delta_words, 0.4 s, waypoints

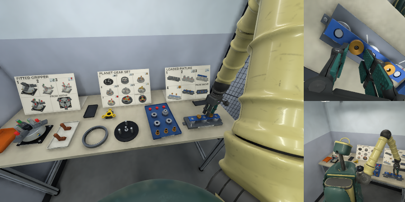R 410 568 551, 0 100 -1, -89 0 -45, 34. Head -24 40. Camera 650, 0 64 77, 100 0 0

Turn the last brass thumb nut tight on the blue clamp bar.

R right 18 near 40 tipaway 0 close 1
